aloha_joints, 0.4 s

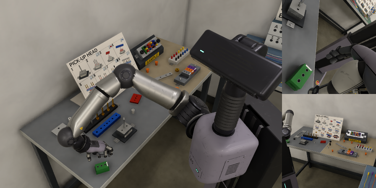R joints 125 31 28 86 143 92 19, 429 -217 958, 0 0 -100, -100 -5 0, 66, tips 13 0 105, 20 79 105, 5 78 105, -8 34 56. Torso joints 785. Base. Camera 461 434 1833, -23 -72 -65, -95 31 0
[2.184, 0.537, 0.490, 1.502, 2.500, 1.600, 0.337, 0.82, 0.013, 0.000, 0.105, 0.020, 0.079, 0.105, 0.005, 0.078, 0.105, -0.008, 0.034, 0.056, 0.785, 0.000, 0.000, 0.000]

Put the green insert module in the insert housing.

[2.135, 0.534, 0.486, 1.504, 2.482, 1.545, 0.336, 0.82, 0.013, -0.001, 0.105, 0.019, 0.078, 0.105, 0.005, 0.078, 0.105, -0.008, 0.034, 0.055, 0.785, 0.000, 0.000, 0.000]
